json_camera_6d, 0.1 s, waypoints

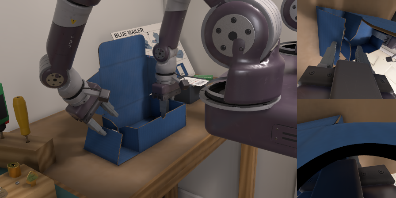R 64 57 1078, 5 94 35, 67 -29 69, 13. L -116 64 870, 44 57 69, 50 -80 35, 51. Base. Camera 1300, -5 -94 -35
{"right": {"position": [0.064, 0.057, 1.078], "rotation": [-0.745, -0.196, 0.638, 0.665, -0.290, 0.688], "gripper": 0.013}, "left": {"position": [-0.116, 0.064, 0.870], "rotation": [-0.747, -0.189, 0.638, 0.497, -0.796, 0.346], "gripper": 0.051}, "base": [0.000, 0.000, 0.000]}

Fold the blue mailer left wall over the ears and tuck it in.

{"right": {"position": [0.064, 0.057, 1.079], "rotation": [-0.746, -0.194, 0.637, 0.664, -0.275, 0.695], "gripper": 0.000}, "left": {"position": [-0.137, 0.076, 0.849], "rotation": [-0.746, -0.189, 0.639, 0.492, -0.802, 0.338], "gripper": 0.054}, "base": [0.000, 0.001, 0.000]}
